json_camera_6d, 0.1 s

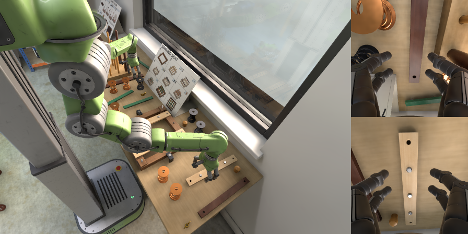R 139 262 927, -9 65 75, -49 -69 54, 75, tips 19 -45 146, 18 46 147, -18 46 146, -18 -46 146. L -304 -310 1382, -9 66 75, -55 -66 51, 66, tips 18 41 147, 18 -41 147, -18 -41 147, -18 41 147. Base. Camera 911, 9 -66 -75
{"right": {"position": [0.139, 0.262, 0.927], "rotation": [-0.868, 0.319, -0.381, -0.488, -0.688, 0.537], "gripper": 0.075, "thumb": [0.019, -0.045, 0.146], "index": [0.018, 0.046, 0.147], "middle": [-0.018, 0.046, 0.146], "ring": [-0.018, -0.046, 0.146]}, "left": {"position": [-0.304, -0.310, 1.382], "rotation": [-0.829, 0.365, -0.424, -0.551, -0.661, 0.509], "gripper": 0.066, "thumb": [0.018, 0.041, 0.147], "index": [0.018, -0.041, 0.147], "middle": [-0.018, -0.041, 0.147], "ring": [-0.018, 0.041, 0.147]}, "base": [0.000, 0.000, 0.000]}

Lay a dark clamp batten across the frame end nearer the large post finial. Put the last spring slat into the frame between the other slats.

{"right": {"position": [0.139, 0.262, 0.927], "rotation": [-0.868, 0.319, -0.380, -0.488, -0.688, 0.537], "gripper": 0.076, "thumb": [0.019, -0.046, 0.146], "index": [0.018, 0.046, 0.147], "middle": [-0.018, 0.046, 0.146], "ring": [-0.018, -0.046, 0.146]}, "left": {"position": [-0.305, -0.306, 1.386], "rotation": [-0.829, 0.366, -0.423, -0.551, -0.662, 0.508], "gripper": 0.066, "thumb": [0.018, 0.041, 0.147], "index": [0.018, -0.041, 0.147], "middle": [-0.018, -0.041, 0.147], "ring": [-0.018, 0.041, 0.147]}, "base": [0.000, 0.000, 0.000]}
